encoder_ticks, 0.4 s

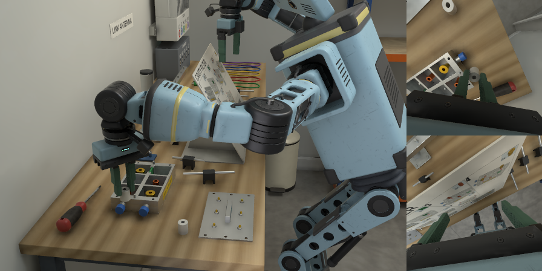R joints 143 4 -79 92 -64 101 -87, 379 52 1134, 0 0 -100, 0 -100 0, 110. L joints 88 93 -52 78 -89 98 -43, 371 686 969, 1 -1 -100, 48 88 0, 21. Torso joints 390. Base. Camera -149 1353 1468, 40 -82 -41, -90 -43 -1
3679,2097,1154,3094,1321,3201,1056,110,3049,3106,1457,2941,1031,3158,1563,21,390,0,0,2048

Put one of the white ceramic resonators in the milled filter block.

3679,2097,1154,3094,1321,3201,1056,110,3050,3051,1489,3067,1021,3189,1735,0,390,0,0,2048
